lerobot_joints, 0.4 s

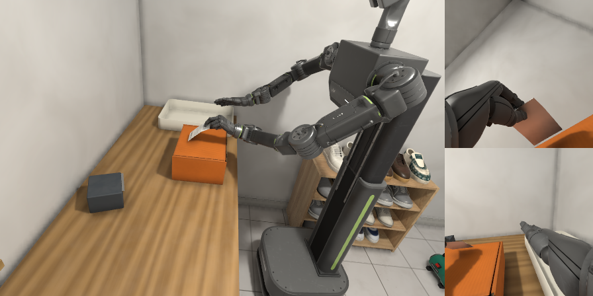R joints 8 66 -43 114 -21 -31 137, 511 -272 189, 52 54 -66, 82 -52 22, 25, tips 47 87 62, 23 120 81, 4 129 86, -15 122 82, -33 103 71. L joints 44 -2 -87 57 -66 -70 123, 614 -88 199, 91 -11 -40, -41 -6 -91, 0, tips 13 -35 104, 21 -43 106, 6 -45 105, -9 -36 47, -18 -35 43. Torso joints 860. Base. Camera 652 906 704, -10 -85 -52, -99 5 11
{"right_j1.pos": 8.4, "right_j2.pos": 65.9, "right_j3.pos": -42.6, "right_j4.pos": 113.7, "right_j5.pos": -21.0, "right_j6.pos": -31.4, "right_j7.pos": 137.3, "right_grip.pos": 31, "right_thumb_x.pos": 46.6, "right_thumb_y.pos": 87.2, "right_thumb_z.pos": 62.2, "right_index_x.pos": 22.8, "right_index_y.pos": 120.3, "right_index_z.pos": 81.5, "right_middle_x.pos": 3.6, "right_middle_y.pos": 129.0, "right_middle_z.pos": 85.6, "right_ring_x.pos": -14.8, "right_ring_y.pos": 122.0, "right_ring_z.pos": 82.0, "right_little_x.pos": -33.3, "right_little_y.pos": 103.1, "right_little_z.pos": 71.3, "left_j1.pos": 43.9, "left_j2.pos": -1.5, "left_j3.pos": -87.0, "left_j4.pos": 57.4, "left_j5.pos": -65.6, "left_j6.pos": -70.0, "left_j7.pos": 123.5, "left_grip.pos": 0, "left_thumb_x.pos": 13.3, "left_thumb_y.pos": -35.2, "left_thumb_z.pos": 104.5, "left_index_x.pos": 21.0, "left_index_y.pos": -43.1, "left_index_z.pos": 105.8, "left_middle_x.pos": 6.3, "left_middle_y.pos": -44.6, "left_middle_z.pos": 104.7, "left_ring_x.pos": -8.6, "left_ring_y.pos": -35.8, "left_ring_z.pos": 46.8, "left_little_x.pos": -18.3, "left_little_y.pos": -34.7, "left_little_z.pos": 42.6, "t1.pos": 859.5, "forward.pos": 0.0, "left.pos": 0.0, "turn_left.pos": 0.0}

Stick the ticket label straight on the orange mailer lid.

{"right_j1.pos": 27.7, "right_j2.pos": 64.4, "right_j3.pos": -58.3, "right_j4.pos": 99.3, "right_j5.pos": -18.9, "right_j6.pos": -8.3, "right_j7.pos": 116.9, "right_grip.pos": 31, "right_thumb_x.pos": 47.2, "right_thumb_y.pos": 87.4, "right_thumb_z.pos": 61.7, "right_index_x.pos": 22.9, "right_index_y.pos": 120.3, "right_index_z.pos": 81.4, "right_middle_x.pos": 3.5, "right_middle_y.pos": 129.2, "right_middle_z.pos": 85.3, "right_ring_x.pos": -14.7, "right_ring_y.pos": 122.1, "right_ring_z.pos": 82.0, "right_little_x.pos": -33.6, "right_little_y.pos": 102.2, "right_little_z.pos": 72.0, "left_j1.pos": 42.8, "left_j2.pos": -3.0, "left_j3.pos": -87.5, "left_j4.pos": 53.2, "left_j5.pos": -66.5, "left_j6.pos": -69.3, "left_j7.pos": 126.2, "left_grip.pos": 0, "left_thumb_x.pos": 15.6, "left_thumb_y.pos": -47.0, "left_thumb_z.pos": 100.3, "left_index_x.pos": 18.3, "left_index_y.pos": -36.7, "left_index_z.pos": 103.5, "left_middle_x.pos": 5.3, "left_middle_y.pos": -38.9, "left_middle_z.pos": 101.9, "left_ring_x.pos": -9.0, "left_ring_y.pos": -35.2, "left_ring_z.pos": 47.4, "left_little_x.pos": -18.0, "left_little_y.pos": -34.7, "left_little_z.pos": 42.6, "t1.pos": 859.5, "forward.pos": 0.0, "left.pos": 0.0, "turn_left.pos": 0.0}
